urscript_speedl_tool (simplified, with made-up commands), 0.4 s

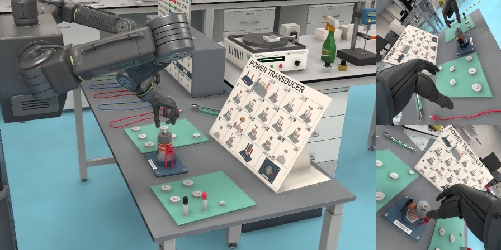R -61 599 1336, 3 100 1, 92 -3 39, 24, tips 20 22 107, 18 71 107, 4 47 93, -8 36 48, -18 35 44. L -141 569 1636, 0 100 -1, -80 1 60, 76, tips 13 5 105, 20 -83 105, 5 -84 105, -8 -34 56, -17 -33 50. Base. Camera 753, 1 41 91, 100 -2 0

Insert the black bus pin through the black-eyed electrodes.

right: speedl(in_tool([0.000, 0.000, 0.000, 0.00, 0.00, 0.00]), a=5)
right: rq_move(0)
right: set_thumb([-0.006, -0.013, -0.002])
right: set_index([-0.001, -0.003, 0.002])
right: set_middle([0.004, 0.024, -0.002])
right: set_ring([0.000, -0.002, 0.005])
right: set_little([0.000, 0.000, 0.003])
left: speedl(in_tool([0.000, 0.000, 0.000, 0.00, 0.00, 0.00]), a=5)
left: rq_move(16)
left: set_thumb([0.000, 0.000, 0.000])
left: set_index([0.000, 0.000, 0.000])
left: set_middle([0.000, 0.000, 0.000])
left: set_ring([0.000, 0.000, 0.000])
left: set_little([0.000, 0.000, 0.000])
set_base([0.000, 0.000, 0.000])
